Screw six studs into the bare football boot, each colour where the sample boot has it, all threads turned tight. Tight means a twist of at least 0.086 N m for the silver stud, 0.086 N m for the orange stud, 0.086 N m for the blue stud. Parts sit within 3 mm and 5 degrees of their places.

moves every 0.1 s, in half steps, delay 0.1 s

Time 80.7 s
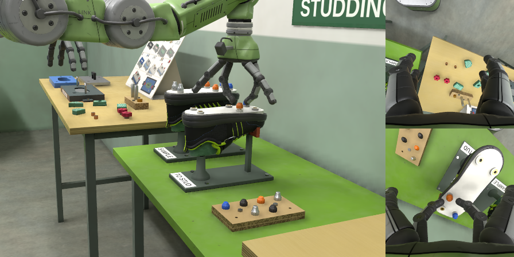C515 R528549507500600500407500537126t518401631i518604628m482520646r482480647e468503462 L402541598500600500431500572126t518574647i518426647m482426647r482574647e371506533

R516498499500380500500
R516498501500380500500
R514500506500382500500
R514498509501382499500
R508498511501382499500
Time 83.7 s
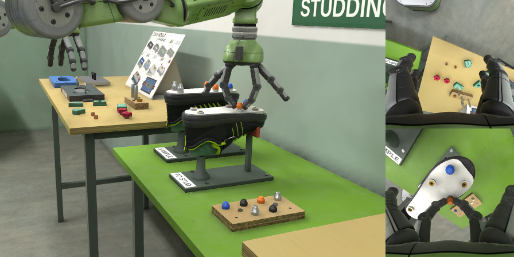C515 R531552516500600500594500466126t518401631i518604628m482514649r482487648e471494467 L402541598500600500431500572126t518574647i518426647m482426647r482574647e371505533

R503500494500550500500
R507500490501580501500
R510500487503604500500
R507500484500616500500
R504500482500618500500
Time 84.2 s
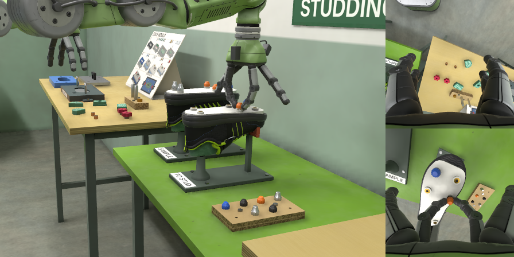C515 R533552514500600500558500418126t518401631i518604628m482514649r482487648e472497466 L402541598500600500431500572126t518574647i518426647m482426647r482574647e371505533

R502502482500618500500
R497502480500618500500
R493500482500618500500
R489502483500616500500
R486502486500618500500
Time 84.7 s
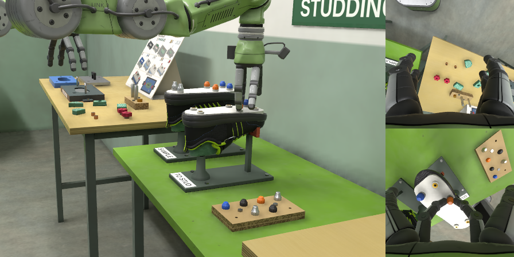C515 R534552509500600500459500409126t518401631i518604628m482514649r482487648e472503464 L402541598500600500431500572126t518574647i518426647m482426647r482574647e371505533

R483500489500618500500
R482500490500618500500
R480502494500616500500
R479502498499616501500
R479500501500618503500
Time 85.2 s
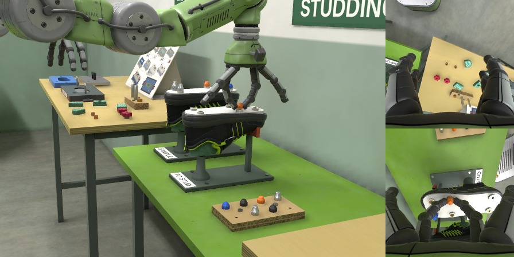C515 R530552507501600500401501488126t518401631i518604628m482514649r482487648e469510463 L402541598500600500431500572126t518574647i518426647m482426647r482574647e371505533

R480500506501618501500m500495497r500504498
R480502508500618500500m500492496r500507496e493514504
R483500511500618500500m500491495r500509495e494504508
R486500514500618500500m500487494r500513494e497500508
R490500516500616500500m500484493r500517493e500498508
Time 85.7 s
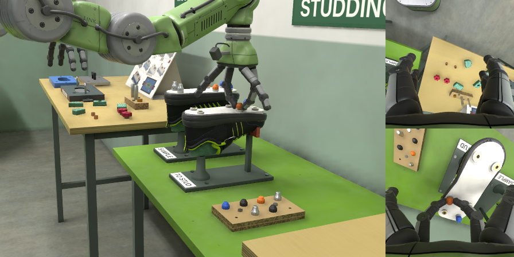C515 R526552508500600500440500580126t518401631i518604628m482513647r482486647e467513463 L402541598500600500431500572126t518574647i518426647m482426647r482574647e371505533

R494498517500616500500m500482493e503498511
R497498517501616501500
R500498517501616501500
R504498516500616500500e510500513
R507498513500616500500
